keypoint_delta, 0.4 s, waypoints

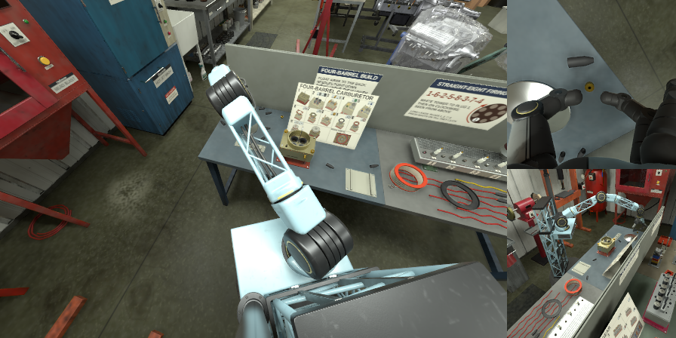R -173 752 932, -3 100 4, -49 -5 87, 28, tips 0 -27 158, 30 125 157, 0 25 160, -30 124 157. Base. Camera 1614, 0 83 55, 100 0 0

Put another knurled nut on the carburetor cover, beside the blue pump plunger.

R500535500500500494505500507t500500500i500499501m500500500r500501500 B500500500
